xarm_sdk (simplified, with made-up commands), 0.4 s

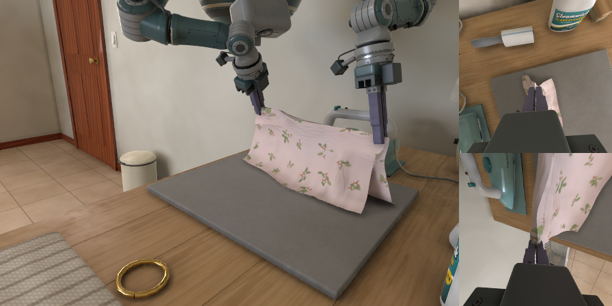R 106 32 158, -56 30 -77, 47 -66 -59, 2. L 372 232 158, 23 14 -96, 58 -81 2, 2. Camera 922 -82 318, -94 4 -33, 3 100 2
right.set_servo_cartesian([105.8, 31.7, 158.4, -142.6, 13.1, 45.5])
right.set_gripper_position(23)
left.set_servo_cartesian([372.0, 231.7, 158.4, 178.9, -15.9, 35.7])
left.set_gripper_position(24)

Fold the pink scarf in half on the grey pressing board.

right.set_servo_cartesian([63.1, 96.8, 197.8, -124.3, 10.2, 44.8])
right.set_gripper_position(0)
left.set_servo_cartesian([350.8, 270.0, 202.2, 178.6, -16.6, 29.1])
left.set_gripper_position(0)
